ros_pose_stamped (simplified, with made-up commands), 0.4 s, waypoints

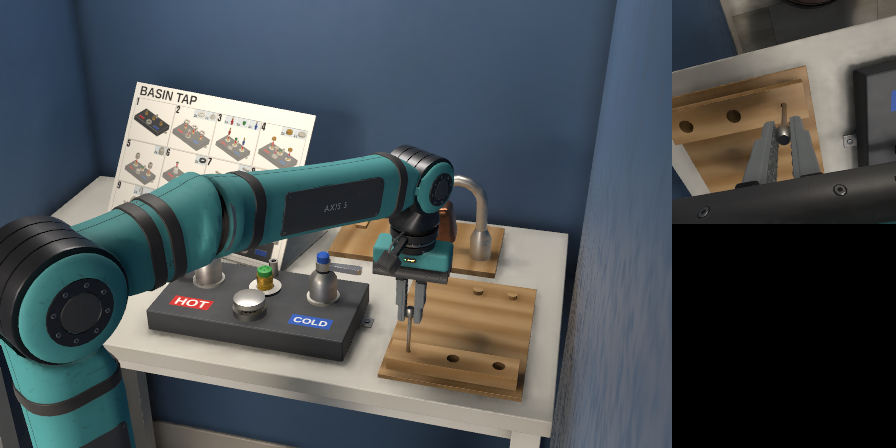R 512 -236 103, 0 0 -100, -4 100 0, 13. Camera -547 -460 837, 84 27 -47, 31 -95 0
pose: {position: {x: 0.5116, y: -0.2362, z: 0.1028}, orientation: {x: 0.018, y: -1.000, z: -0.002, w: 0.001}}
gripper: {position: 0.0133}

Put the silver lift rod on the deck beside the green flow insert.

pose: {position: {x: 0.5086, y: -0.1787, z: 0.1542}, orientation: {x: 0.016, y: -1.000, z: -0.005, w: 0.002}}
gripper: {position: 0.0000}
